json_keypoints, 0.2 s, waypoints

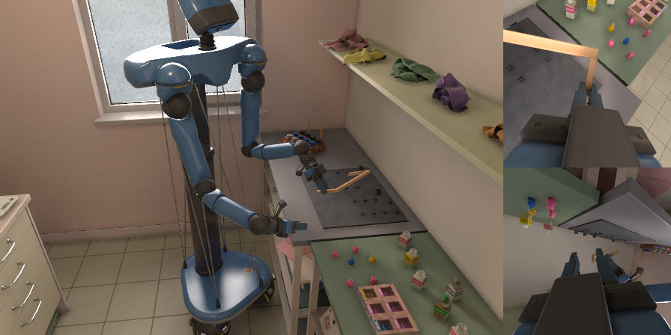R 574 -26 996, 21 88 -43, -94 7 -32, 34. L 516 234 1011, 70 -6 -71, -9 -100 0, 9. Base. Camera 1265 -988 1947, -61 61 -50, 71 70 -2
{"right": {"points": [549.5, -132.1, 1047.3, 599.7, -28.1, 1004.9, 549.1, -24.6, 987.6]}, "left": {"points": [431.5, 241.4, 1096.6, 514.3, 219.5, 1011.2, 516.8, 248.4, 1011.2]}, "base": [0.0, 0.0, 0.000]}

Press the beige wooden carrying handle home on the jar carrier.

{"right": {"points": [552.8, -110.5, 1047.2, 601.7, -4.5, 1008.8, 549.6, 2.0, 997.7]}, "left": {"points": [431.3, 241.3, 1096.8, 514.6, 224.1, 1011.5, 516.3, 244.0, 1011.5]}}
